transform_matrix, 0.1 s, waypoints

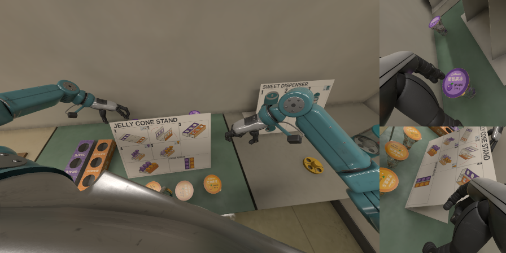R 411 -79 233, 2 -13 -99, -12 98 -14, 42, tips 15 8 118, 15 86 118, 6 44 74. L 389 529 153, 0 0 -100, -66 76 0, 90, tips 15 6 124, 21 -97 127, 4 -101 125. Base. Head 19 53. Camera 110 24 666, 56 20 -80, 33 -94 0
right matrix: -0.993 -0.118 0.019 0.411 -0.120 0.984 -0.135 -0.079 -0.002 -0.136 -0.991 0.233; gripper: 0.042; thumb: 0.015 0.008 0.118; index: 0.015 0.086 0.118; middle: 0.006 0.044 0.074
left matrix: -0.755 -0.655 -0.003 0.389 -0.655 0.755 0.001 0.529 0.001 0.003 -1.000 0.153; gripper: 0.090; thumb: 0.015 0.006 0.124; index: 0.021 -0.097 0.127; middle: 0.004 -0.101 0.125
base: 0.000 0.000 0.000
head: 0.338 0.932

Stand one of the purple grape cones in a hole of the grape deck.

right matrix: -0.993 -0.116 0.015 0.411 -0.117 0.985 -0.129 -0.078 0.000 -0.130 -0.992 0.233; gripper: 0.043; middle: 0.006 0.044 0.075
left matrix: -0.755 -0.656 -0.002 0.389 -0.656 0.755 0.000 0.530 0.001 0.001 -1.000 0.153; gripper: 0.091; thumb: 0.015 0.007 0.124; index: 0.021 -0.102 0.125
base: 0.013 -0.030 -0.016
head: 0.327 0.934
